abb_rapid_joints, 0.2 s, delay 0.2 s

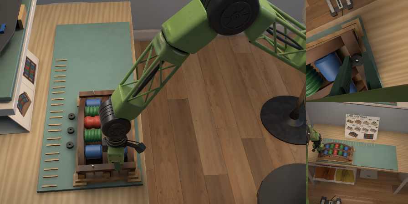R joints -20 48 98 0 34 14, 846 293 856, 0 0 -100, -11 99 0, 24. Torso joints 648. Base. Camera 646 1050 2001, 8 -68 -73, -99 -13 1
MoveAbsJ [-20.4,48.2,98.0,0.2,33.9,14.1], vmax, fine, tool0;
g_MoveTo 24.0;
Set_torso [648.1];
Set_base [0.0,0.0,0.0];

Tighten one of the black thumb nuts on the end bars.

MoveAbsJ [-20.4,48.1,98.1,-0.2,33.7,51.6], vmax, fine, tool0;
g_MoveTo 16.1;
Set_base [0.0,0.1,0.0];
